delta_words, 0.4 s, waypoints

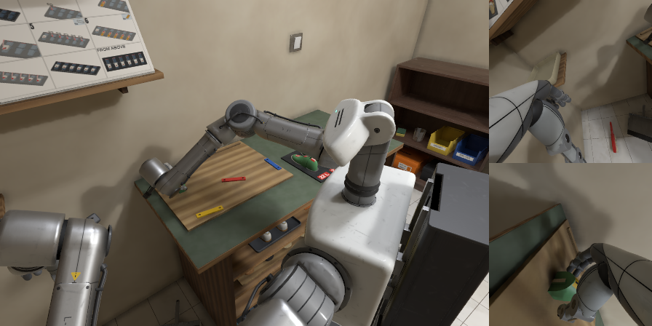R -286 717 929, 50 79 35, -57 -1 82, 62, tips 12 12 134, 25 90 136, 7 90 136, -11 44 71. L -395 512 351, 0 100 0, 84 0 -54, 104, tips 9 10 133, 25 -112 135, 7 -113 135, -11 -113 131. Base. Camera 761, -1 56 83, 100 3 0

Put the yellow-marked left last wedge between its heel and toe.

R right 1 up 103 tipnear 4 tipleft 7 open 1t500500500i500501500m500500500r500500501 L right 0 B500500500
